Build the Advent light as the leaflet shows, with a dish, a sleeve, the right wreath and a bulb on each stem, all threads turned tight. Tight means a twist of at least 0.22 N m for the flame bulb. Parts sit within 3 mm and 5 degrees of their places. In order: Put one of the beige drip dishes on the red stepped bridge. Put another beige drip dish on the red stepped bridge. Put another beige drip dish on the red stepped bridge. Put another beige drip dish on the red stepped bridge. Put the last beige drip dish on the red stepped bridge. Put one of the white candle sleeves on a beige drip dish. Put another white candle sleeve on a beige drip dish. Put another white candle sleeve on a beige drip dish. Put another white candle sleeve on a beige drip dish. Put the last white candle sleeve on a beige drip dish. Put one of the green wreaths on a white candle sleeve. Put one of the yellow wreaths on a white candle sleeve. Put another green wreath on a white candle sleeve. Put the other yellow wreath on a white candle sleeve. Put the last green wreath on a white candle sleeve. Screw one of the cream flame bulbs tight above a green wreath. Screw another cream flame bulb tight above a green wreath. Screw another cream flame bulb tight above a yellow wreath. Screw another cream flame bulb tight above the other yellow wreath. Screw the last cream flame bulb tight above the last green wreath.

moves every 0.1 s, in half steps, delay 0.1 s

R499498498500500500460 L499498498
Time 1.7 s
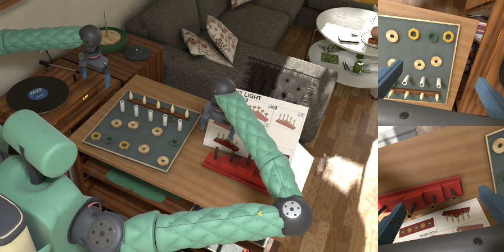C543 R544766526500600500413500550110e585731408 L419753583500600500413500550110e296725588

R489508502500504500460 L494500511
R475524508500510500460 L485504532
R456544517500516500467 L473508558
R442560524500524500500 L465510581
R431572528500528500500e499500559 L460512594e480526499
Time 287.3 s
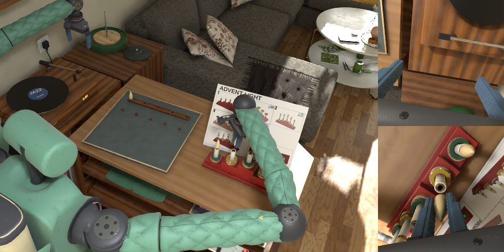C543 R569797541500600500465500594018e589754416 L382768679500600500413500550110e294740591

R493514495
R497514497
R500512497
R500510497
R499506498
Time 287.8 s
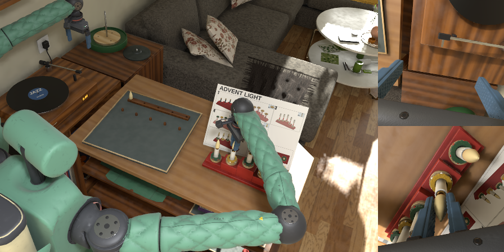C543 R568801541500600500465500594018e590755416 L382768679500600500413500550110e294740591

R499504498
R499502498500508500500
R500500497500546500500
R499498498500584500500
R499498498500604500500e499496514
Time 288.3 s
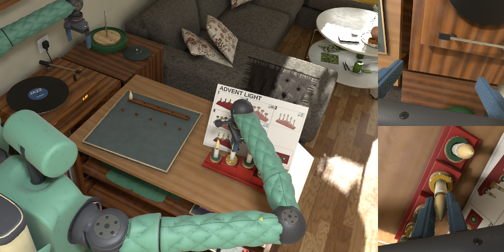C543 R568802541500600500488500599018e590756416 L382768679500600500413500550110e294740591

R499498498500608500500
R500498497500608500500
R500498497500604500500e499498514
R499498498500606500500
R499498498500608500500
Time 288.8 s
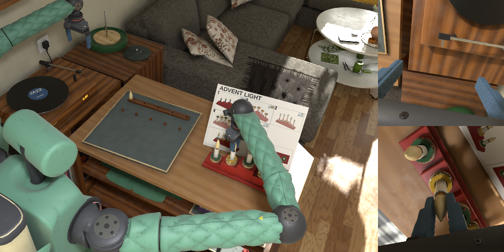C543 R568802541500600500577500563018e590755416 L382768679500600500413500550110e294739591

R499498498500608500500e499496514
R500498497500608500500
R502498499500610500500
R502498499500610500500e499498511
R502498499500606500500
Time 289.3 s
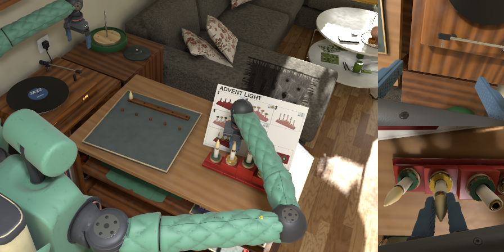C543 R568802541500600500594500467018e590754416 L382768679500600500413500550110e294739591

R502498499500608500500
R502498499500606500500e499496511
R500498497502606499500
R502498499502610499500
R502498499500608500500e499496514
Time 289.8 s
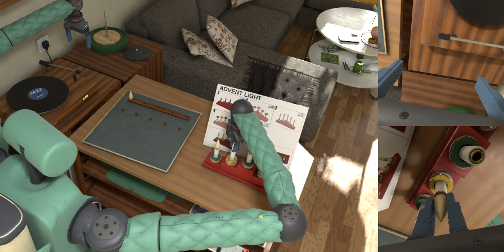C543 R568802541500600500510500401018e589753416 L382768679500600500413500550110e294739591

R502498499500606500500
R500498497500606500500
R500498497500606500500e499498514
R500498497500600500500
R500498497500562500500
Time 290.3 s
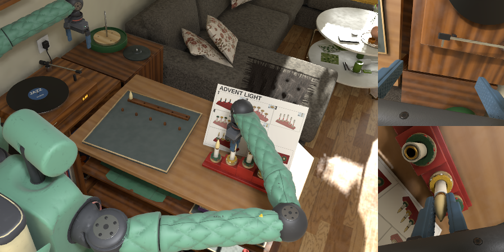C543 R568803541500600500422500438018e589751416 L382768679500600500413500550110e294739591

R500498497500520500500
hold
hold
R500498497500500500510
R500498497500500500508
hold
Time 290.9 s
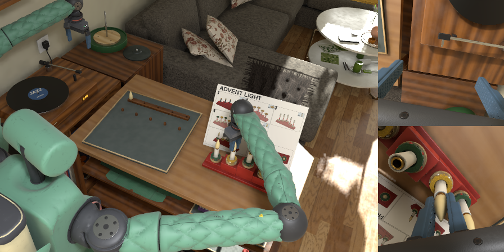C543 R568803541500600500417500445024e589751416 L382768679500600500413500550110e294739591

hold
R499498498500492500500
R499498498500456500500
R499496498500416500500e499498514
R500496497502398499500
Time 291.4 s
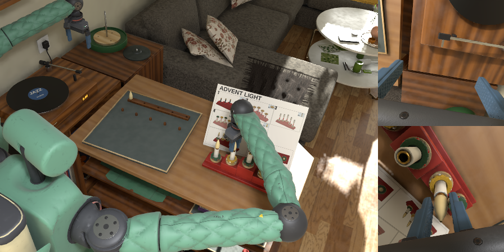C543 R568803541500600500440500420026e589751416 L382768679500600500413500550110e294739591

R500496497502396499500
R500498497500396500500
R500498500500394500500e500506516
R500498500500394500500
R499496498500394500500
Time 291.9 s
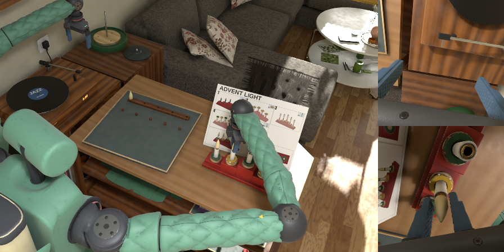C543 R568803541500600500525500403026e589753416 L382768679500600500413500550110e294739591

R500498497500396500500e499502514
R500498497500394500500
R499496498500396500500
R499496498501396502500
R500498497501392502500e501508510
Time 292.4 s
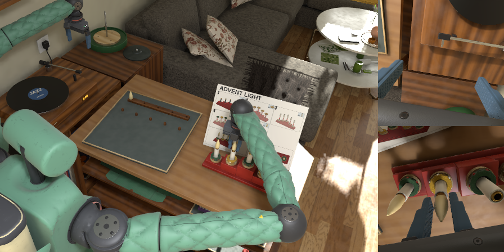C543 R568802541500600500598500478026e590754416 L382768679500600500413500550110e294739591

R500498497500394500500
R500498497502394499500e499502514
R500498497500396500500
R500496497500394500500
R499496498500394500500e501506513
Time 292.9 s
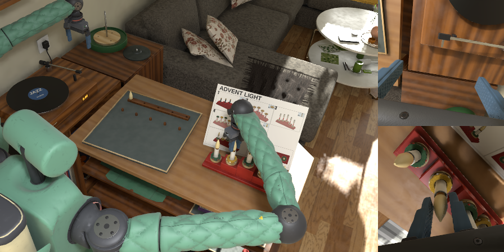C543 R568803541500600500578500562026e590755416 L382768679500600500413500550110e294739591

R499498498500394500500
R499498498500394500500
R500500497500396500500e499504514
R500496497500394500500
R499496498500394500500
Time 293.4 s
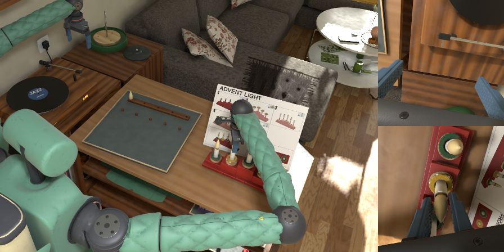C543 R568803541500600500480500598026e590756416 L382768679500600500413500550110e294739591

R499498498498394501500e501506513
R500498497500396500500
R502496499500392500500
R500498497500394500500e499504517
R499498498500402500500
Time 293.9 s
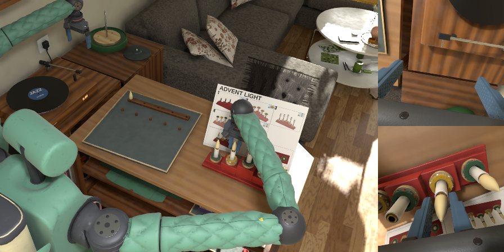C543 R568803541500600500406500534026e590757416 L382768679500600500413500550110e294739591

R499496498500442500500
R499496498500478500500
hold
R500498497500500500483
hold
